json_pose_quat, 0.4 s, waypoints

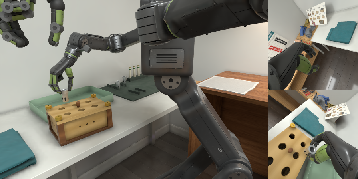R 454 56 938, -1 0 -100, 56 83 -1, 27, tips 15 25 124, 24 67 125, 6 67 125, -10 42 56, -22 41 51. L 204 480 1177, 1 0 -100, -94 -34 -1, 34, tips 15 -22 125, 24 -71 125, 6 -71 125, -10 -40 66, -21 -39 59. Base. Camera -26 768 1192, 22 -92 -31, -97 -22 -3
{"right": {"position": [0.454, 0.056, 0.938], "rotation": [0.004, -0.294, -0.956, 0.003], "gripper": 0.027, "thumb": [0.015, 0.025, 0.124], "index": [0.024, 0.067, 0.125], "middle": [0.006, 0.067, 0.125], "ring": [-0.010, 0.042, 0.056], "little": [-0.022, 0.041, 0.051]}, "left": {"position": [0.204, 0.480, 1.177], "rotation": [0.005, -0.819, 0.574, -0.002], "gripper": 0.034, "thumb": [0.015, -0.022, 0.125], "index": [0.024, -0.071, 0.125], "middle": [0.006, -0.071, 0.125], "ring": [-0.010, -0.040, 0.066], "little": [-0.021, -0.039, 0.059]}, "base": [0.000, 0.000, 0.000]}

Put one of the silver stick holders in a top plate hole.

{"right": {"position": [0.455, 0.094, 0.929], "rotation": [0.001, -0.284, -0.959, 0.000], "gripper": 0.012, "thumb": [0.015, 0.038, 0.121], "index": [0.023, 0.060, 0.123], "middle": [0.007, 0.060, 0.123], "ring": [-0.010, 0.043, 0.056], "little": [-0.021, 0.041, 0.051]}, "left": {"rotation": [0.004, -0.818, 0.575, -0.003], "thumb": [0.016, -0.023, 0.125], "index": [0.024, -0.072, 0.125]}}
